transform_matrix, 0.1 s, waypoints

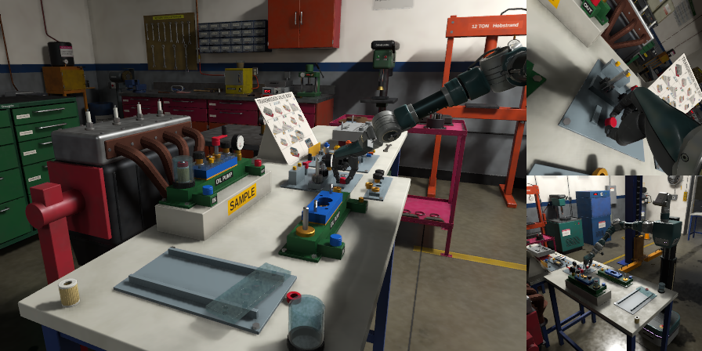R 533 -526 32, 11 -19 -98, 99 -9 13, 8, tips 15 29 124, 16 60 126, 6 44 71, -10 40 63, -21 39 57. Base. Camera 268 651 392, 41 -87 -28, -91 -42 -1
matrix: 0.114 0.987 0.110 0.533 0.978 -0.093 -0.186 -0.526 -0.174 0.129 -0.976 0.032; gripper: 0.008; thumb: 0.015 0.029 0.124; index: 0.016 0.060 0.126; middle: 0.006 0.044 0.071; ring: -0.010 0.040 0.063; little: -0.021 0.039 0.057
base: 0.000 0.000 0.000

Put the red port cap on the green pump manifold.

matrix: 0.296 0.953 0.069 0.512 0.941 -0.279 -0.193 -0.481 -0.164 0.122 -0.979 0.055; gripper: 0.000; thumb: 0.016 0.035 0.123; index: 0.017 0.056 0.124; middle: 0.006 0.044 0.068; ring: -0.010 0.040 0.062; little: -0.021 0.039 0.056
base: 0.000 0.000 0.001
